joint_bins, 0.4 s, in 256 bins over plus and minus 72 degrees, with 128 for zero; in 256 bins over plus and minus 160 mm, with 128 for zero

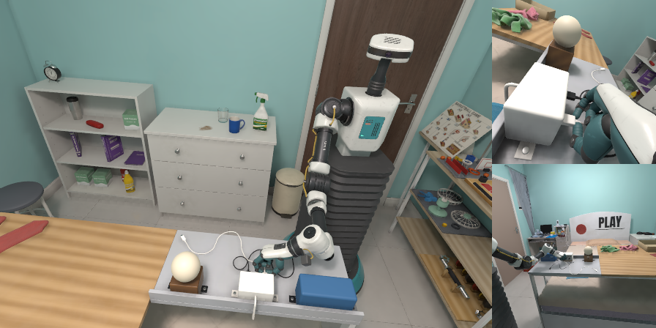R joints 39 11 50 -43 -83 111, 560 -480 30, 24 -27 -93, -31 -93 19, 0, tips 11 39 104, 18 58 108, 7 45 63, -10 43 56, -22 42 51. Torso joints 338. Base. Camera 1116 -598 842, -84 5 -54, 2 100 6

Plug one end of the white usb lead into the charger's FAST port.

119 130 143 132 130 118 0 127 122 130 127 135 130 128 127 132 128 126 131 128 128 130 128 128 128 128
